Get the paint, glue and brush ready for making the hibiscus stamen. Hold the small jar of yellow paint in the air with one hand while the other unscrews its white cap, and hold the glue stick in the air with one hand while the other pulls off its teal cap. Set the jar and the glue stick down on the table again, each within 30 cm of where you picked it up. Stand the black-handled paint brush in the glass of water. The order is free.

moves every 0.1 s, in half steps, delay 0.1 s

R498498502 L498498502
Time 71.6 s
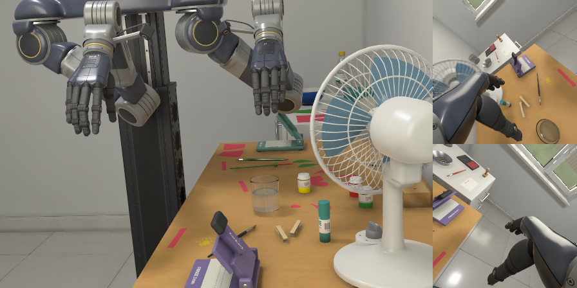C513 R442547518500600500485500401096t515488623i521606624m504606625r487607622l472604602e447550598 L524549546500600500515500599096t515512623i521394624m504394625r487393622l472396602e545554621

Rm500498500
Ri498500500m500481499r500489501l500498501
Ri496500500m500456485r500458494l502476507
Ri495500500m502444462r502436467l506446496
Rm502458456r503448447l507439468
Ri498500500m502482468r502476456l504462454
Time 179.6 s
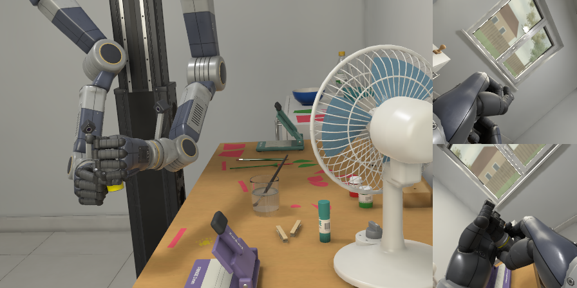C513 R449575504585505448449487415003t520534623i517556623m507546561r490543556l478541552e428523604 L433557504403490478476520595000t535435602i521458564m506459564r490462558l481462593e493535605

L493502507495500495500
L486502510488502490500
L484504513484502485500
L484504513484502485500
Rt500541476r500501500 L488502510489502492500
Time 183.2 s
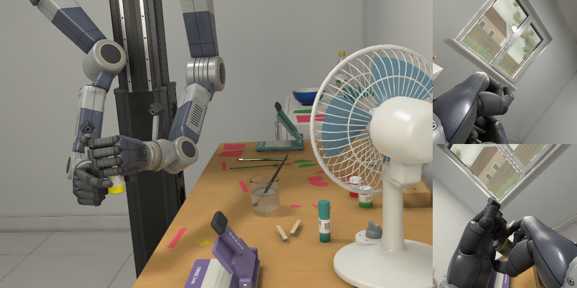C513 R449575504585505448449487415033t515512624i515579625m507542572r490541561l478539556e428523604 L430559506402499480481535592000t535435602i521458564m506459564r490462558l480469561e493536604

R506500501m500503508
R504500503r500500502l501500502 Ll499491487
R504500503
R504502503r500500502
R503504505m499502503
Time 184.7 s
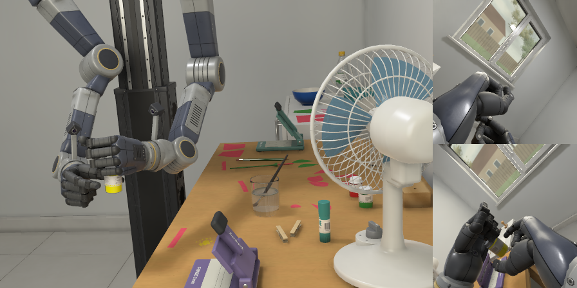C513 R441576509588507453454487412034t515513625i515580625m506543576r490540566l479539559e424526609 L429558507401499485486535593000t535435602i521458564m506459564r491462558l482468561e492536604

R488498488509466508500 L500500514503536496500
R492498488509466506500 L501502516503538496500
R494498489509466506500 L503500517503538494500
R492498488507466507500 L505500517503536494500l497492487
R494498489507468507500 L505500517503536496500
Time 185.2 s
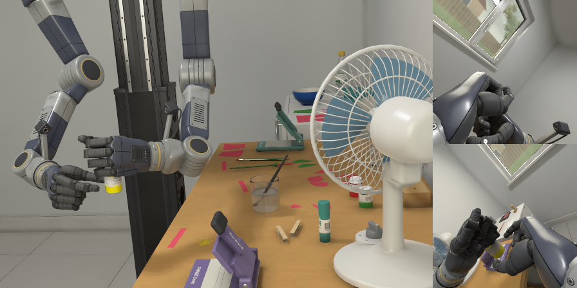C513 R439576507598515484485493401034t515513625i515580625m506544575r490540566l479539559e411531601 L430559512402502519518532593000t535435602i521458564m506459564r491462559l482468561e487536595

R493498491507472507500 L506500515503536496500
R493498491505476505500 L506498513501536496500
R495498493503482505500 L508498513501536496500l497492488
R497498495504486503500 L508498513503534496500
R498498500502492502500 L505498509501522496500
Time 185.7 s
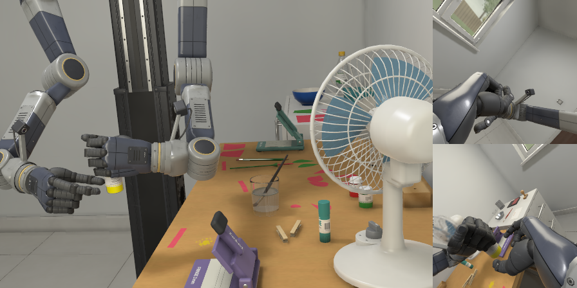C513 R437577505597520510510499401034t515513625i515580625m506544575r490540566l479539559e406528587 L432559517414504550549528582000t535435602i521458564m506459564r491462558l481468561e485534580

L501498504l497493488
hold
L499498504500500500500
L500498502
hold
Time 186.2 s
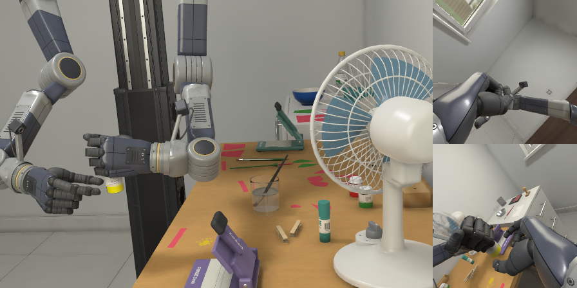C513 R437577505597521513514500401034t515513625i515580625m506544575r490540566l479539559e405528585 L433559518419505558557527577000t535435602i521458564m506459564r491462558l480468561e485533576

hold
hold
R517498505t500502500i500498501 L502496502497500504500
R537498508t500506499i500495500m500500499 L501494504497500508500
R543500509t501521496i502480497m501500497r500500498l500500498 L503494505496502510500
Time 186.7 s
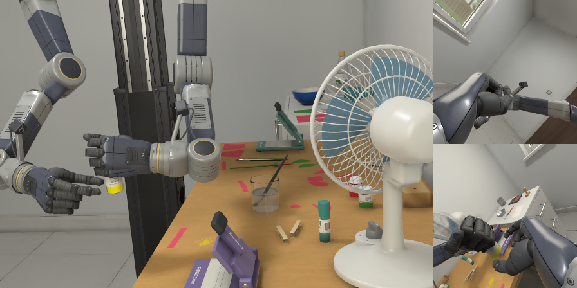C513 R438577505597521513514500401034t515513625i515580625m506544575r490540566l479539559e406528585 L433559518419505558557528577000t535435602i521458564m506459564r491462558l480468561e485532575

R539500507t500505499i500495499m501500500r499500500l500500501 L503496505498502510500l497493488
R531500507t499496501i499504501m500500501r500500501l500500501 L502498502499500506500
R525498506t499491502i498510502
R513498504t500495501i499505501
hold
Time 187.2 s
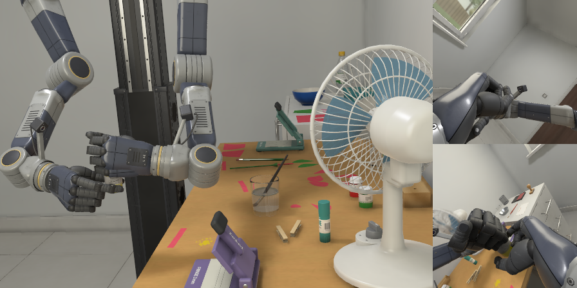C513 R448577506597521513514500401029t515517625i515577626m506544574r490540566l479539560e409528589 L434558518419500559556533577000t535435602i521458564m506459564r490462558l480468561e485532573

hold
Ll497493487
Rt500507500i500494500
hold
Ri500494500
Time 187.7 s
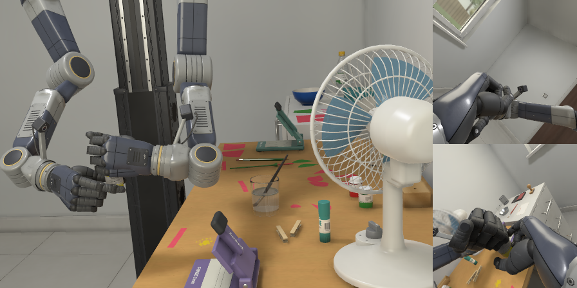C513 R448577506597521513514500401025t515519625i515574626m506544574r490540566l479539560e409528589 L434559518419501558555532577000t535435602i521458564m506459564r490462558l480469561e485532573

R504500503t500505500i500493500
Rt500505500i500493500
R505498505t500505500i500493500
R505498505t500500499i501493500
R506498503i501493500
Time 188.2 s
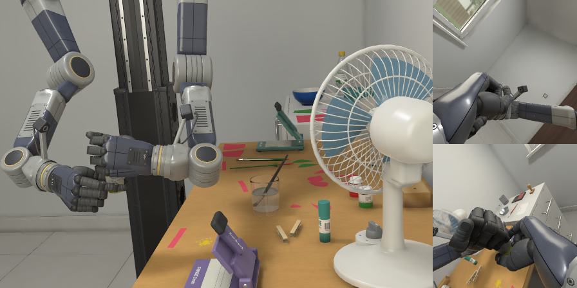C513 R449577506597521513513500401014t515526625i515565626m506544573r490540566l479539560e409528589 L434559518419501558555532577000t535435602i521458564m506459564r490462558l480469561e485532574

R506498503 L497498504l498492488
R507498505t501520495i502482493m500500499r500500498l500500499
R507498505t504537486i506467483m500500497r500500497l500500497
R507498505t506548475i509459472m500500497l501500497
Ri509462475m500500497r500500497
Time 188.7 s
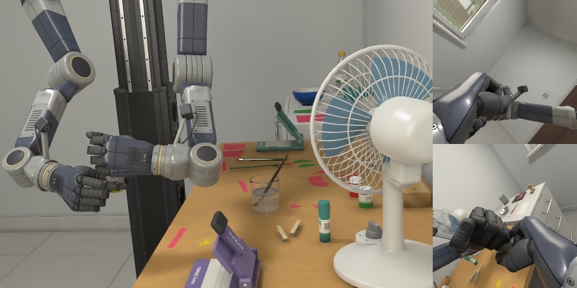C513 R450577506597521513513500401009t516528624i516557624m506545570r490540564l479539558e410528589 L434559518419501558555532577000t535435602i521458564m506459564r490462558l481468561e485532574

R505498505t505545476i508464476m500500498r500500497l501501497
Rm500500498
R504498503t504543477i508463476m500500498r500500497
Rt504542478r500500497l500500498
Ll497493488
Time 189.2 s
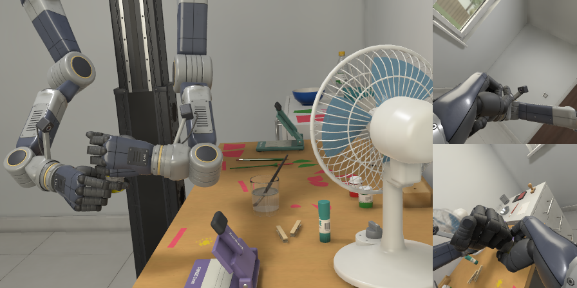C513 R450577507597521513514500401006t516532623i517557624m506547564r491540560l479540555e410528589 L434558518419501558556532577000t535435602i521458564m506459564r490462558l481469561e485532573

Rm500498499r499501497l500500498
hold
hold
R502496502500508500500t506541478r500501499l500501499 L492504501499494496500
R502498502500518500500 L488510498498484489500l497492488
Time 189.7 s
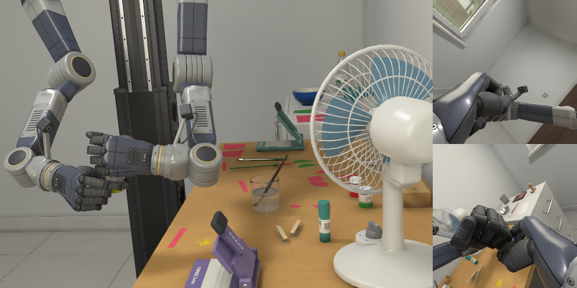C513 R450577506597521513513500401005t515532622i517556624m506546562r490541557l479540552e410528589 L434559518419501558555532577000t535435602i521458564m506459564r490462558l480469561e485532573

R501498504500530500500 L487508494497468491500
R501494504498544500500t506540479r500502499l500501499 L488504486498456498500
R499494504498550500500 L489502482500450502500l496492489
R498494502498552498500 L490504478502448502500
R496494497498554498500t503541478i507466478 L494506475502446502500
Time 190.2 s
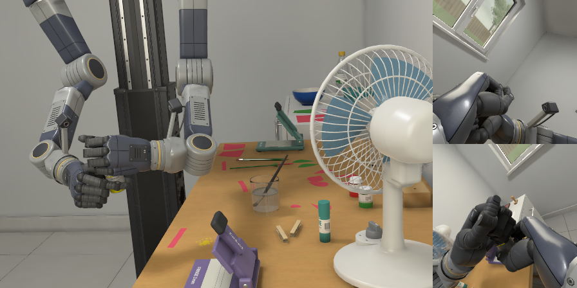C513 R451577506596521481481500402004t519532622i517553623m506547562r490543556l478542551e414530606 L430559514404507528529532590000t535435602i521458564m506459564r491462558l482470558e486535589

R496494499500554500500 L501506472501440504500
R498494502500554500500t499540479i507468479 L503508472501438504500
R497494506498552502500 L505510472502442502500l496493496
R499492506498534502500 L505514481504462503500l496493498
R499490506t500539479i508466477 L506514491504484503500l496495500
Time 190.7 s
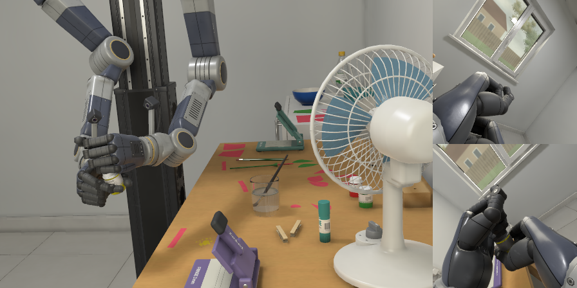C513 R450578504577522441439501421002t521532623i517553623m506546561r490543556l478542551e433520613 L429559505403507477481532593000t535435602i521458564m506459564r491462558l479462549e494535606

Ll496496501
R495488503496504499500
Ll497498501
L504510501l498499502
hold
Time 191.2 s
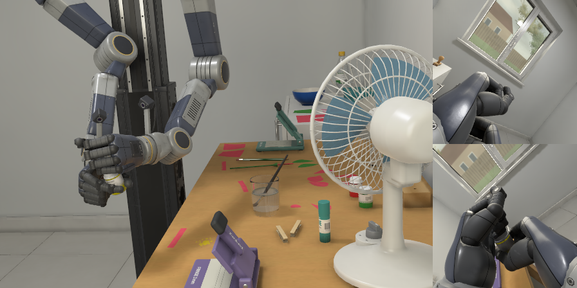C513 R450578504576522439437501422002t522532622i517553622m506546560r490543556l478542551e434519613 L428559504403508475479531593000t535435602i521458564m506459564r491462558l478460549e495535607

R497488504 L504504499l498499503
L502498498l498499503
L502492498l499500503
Rt499536482i507471482 L502488502l499500503
Rt499540479i507468479 L502492502l499501502
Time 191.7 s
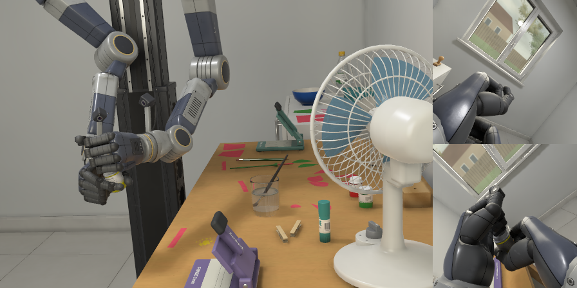C513 R450577504576521439437501422002t522532622i517552622m506546560r490543556l478542551e434519613 L429558504403508475479531593000t535435602i521458564m506459564r490462559l478460553e495535607

Rt498535483i506473483m501499502
Rt497528488i505478489 Ll499501501
Ri504478489 Ll500501501
Rt497529488 Ll502501502
Ll505498508
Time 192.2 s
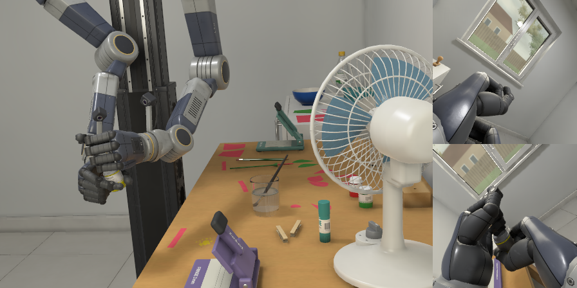C513 R450577504576521438437500422003t522532623i517553623m507546560r490543556l478542551e435518613 L429557504403507476479531593000t535435602i521458564m506459564r490462559l477461556e495535607

Ll505498508
L498498502l503498508
Ll503499507
Lr499500499l504500505
Ll505501504
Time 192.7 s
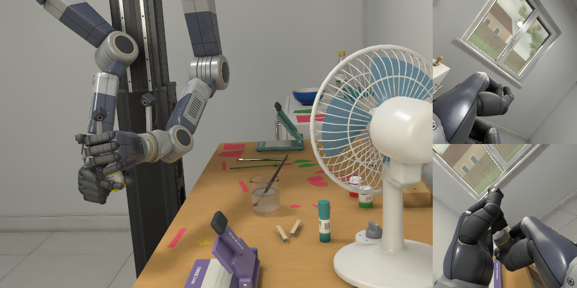C513 R450577504576521438437500422003t521532623i517552623m507546560r490543556l478542551e435518613 L429557504403506476479531593000t535435602i521458564m506459564r491462560l480459566e495535607

Ll506501503
Ll506501504
Ll506500504
Ll506499505
Ll506499505
Ll506498505
Ll506498506
L498492502l506497506
R498498502500498500500 L496484501500502500500l506497506
